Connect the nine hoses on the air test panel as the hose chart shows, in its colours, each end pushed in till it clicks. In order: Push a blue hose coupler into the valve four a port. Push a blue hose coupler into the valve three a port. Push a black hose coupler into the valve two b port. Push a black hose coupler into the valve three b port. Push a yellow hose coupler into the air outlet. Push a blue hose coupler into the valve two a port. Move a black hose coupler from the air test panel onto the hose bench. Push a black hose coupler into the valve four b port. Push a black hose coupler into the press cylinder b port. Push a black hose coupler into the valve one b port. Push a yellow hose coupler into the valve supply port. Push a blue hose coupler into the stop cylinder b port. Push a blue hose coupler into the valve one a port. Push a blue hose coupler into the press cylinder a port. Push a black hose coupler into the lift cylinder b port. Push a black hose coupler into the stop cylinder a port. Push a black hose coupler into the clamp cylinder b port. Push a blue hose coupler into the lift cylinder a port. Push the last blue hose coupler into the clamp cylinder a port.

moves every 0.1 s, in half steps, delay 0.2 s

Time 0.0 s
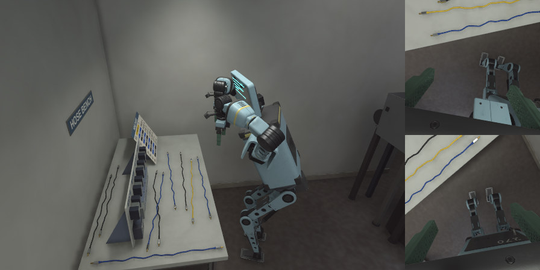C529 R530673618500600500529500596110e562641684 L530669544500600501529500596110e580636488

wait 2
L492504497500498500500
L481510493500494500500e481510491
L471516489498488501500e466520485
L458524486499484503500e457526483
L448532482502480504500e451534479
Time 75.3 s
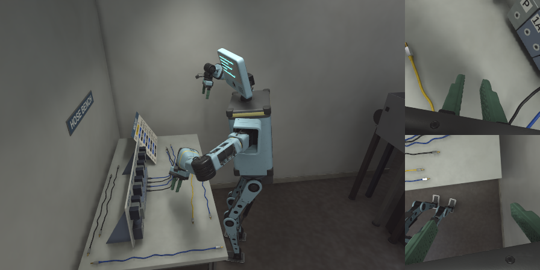C529 R509667709486599497476500597110e580644743 L468743515479587455409500541025e510669472

L575538433500450500500
L561542446500460500500
L542536463499474498500
L524524480499486498500
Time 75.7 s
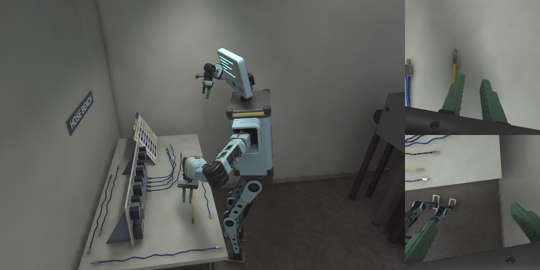C529 R509667709486599497476500597110e580644743 L485750499498587450400500504025e521670465

L509512491500494500500
hold
hold
L500508496
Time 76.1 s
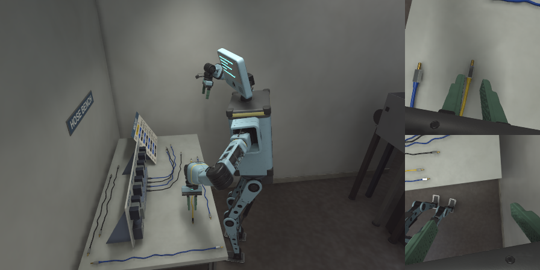C529 R509667709486599497476500597110e580644743 L490755495503587450400500494025e523671465

L500518491
L502528486
L503536483500498500500
L503538483
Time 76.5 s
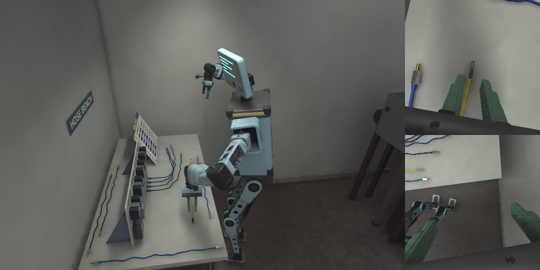C529 R509667709486599497476500597110e580644743 L490758493503587450400500494025e523672465

L501534488e489502505
L501528493
L500522496
L503518497
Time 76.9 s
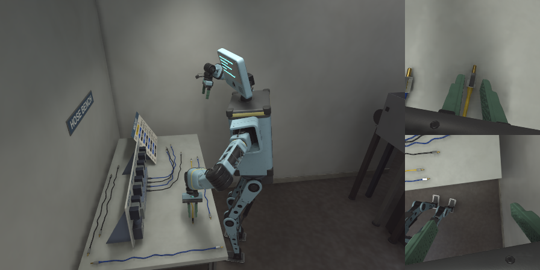C529 R509667709486599497476500597110e579644743 L490765491504586450400500493025e521673466

L501512497
L499506498
hold
hold
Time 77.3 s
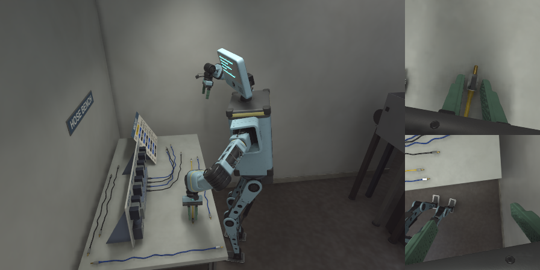C529 R509667709486599497476500597110e580644743 L491769490504587450400500493025e520674466

L500500500500500500475
hold
hold
hold
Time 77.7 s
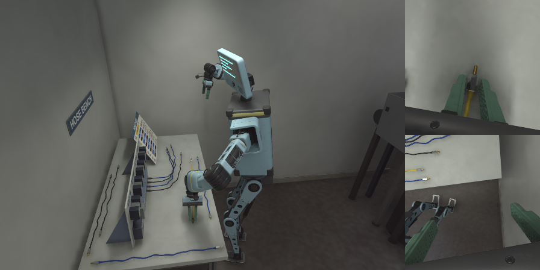C529 R509667709486599497476500597110e579644743 L490769490504587450400500493014e520674466

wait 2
L496490506500506500500
L491478509500512500500
L479464507500526500500
L468454502500540500500
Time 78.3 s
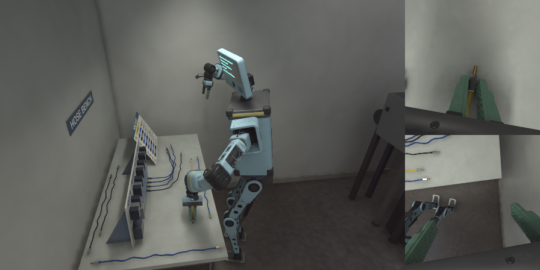C529 R509667709486599497476500597110e579644743 L490767491502587450400500496014e521673466

L456452490500550500500
L444456479500556500500
L437464469500558500500
L431470461500560500500
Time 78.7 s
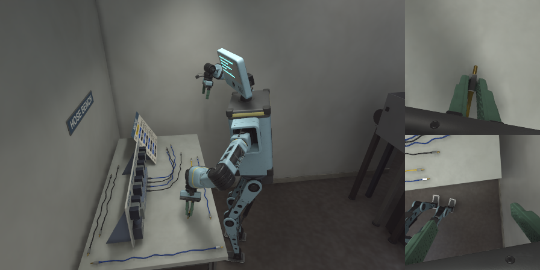C529 R509667709486599497476500597110e579644743 L482758490487587452404500527014e528669462

L426478455500562500500
L424484454500562500500
L424492456500562500500
L424496456500562500500
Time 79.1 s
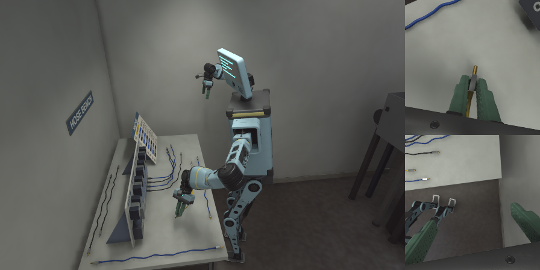C529 R509667709486599497476500597110e580644743 L467752481467587463425500566014e538667459

L427504457499560498500
L429510460499556498500
L435516468500548500500
L445516477502536499500
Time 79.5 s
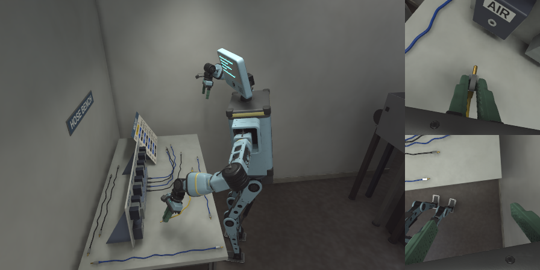C529 R509667709486599497476500597110e580644743 L449752471454587483466501594014e538667459

L460514485500524500500
L477510493500512500500
L489506496500504500500
hold
